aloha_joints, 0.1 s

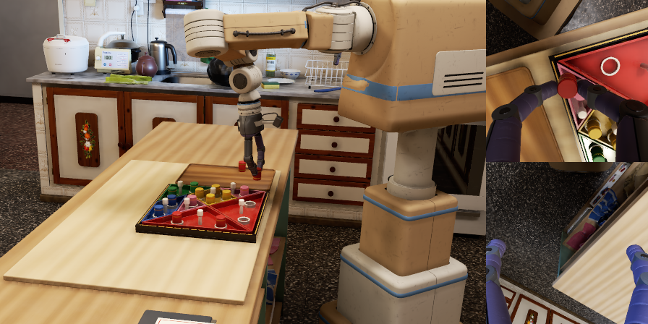R joints 124 1 -105 78 -84 36 74, 399 -88 1172, 0 0 -100, 0 100 0, 126, tips 0 -74 146, 0 74 147. L joints 93 82 -114 138 -74 -7 94, 173 383 941, -11 -11 -99, -65 76 -1, 17, tips 0 17 145, 0 -16 146. Torso joints 596. Base. Camera -1087 1093 1430, 84 -45 -31, -46 -89 3
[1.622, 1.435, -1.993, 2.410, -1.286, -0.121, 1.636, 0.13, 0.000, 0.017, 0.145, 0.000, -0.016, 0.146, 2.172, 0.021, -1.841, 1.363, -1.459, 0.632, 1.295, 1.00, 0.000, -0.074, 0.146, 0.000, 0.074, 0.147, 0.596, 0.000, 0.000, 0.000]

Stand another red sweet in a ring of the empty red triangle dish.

[1.603, 1.746, -1.978, 2.436, -1.337, -0.133, 1.451, 0.02, 0.000, 0.010, 0.143, 0.000, -0.004, 0.142, 2.171, 0.022, -1.843, 1.361, -1.458, 0.632, 1.291, 1.00, 0.000, -0.074, 0.146, 0.000, 0.074, 0.147, 0.596, 0.000, 0.000, 0.000]
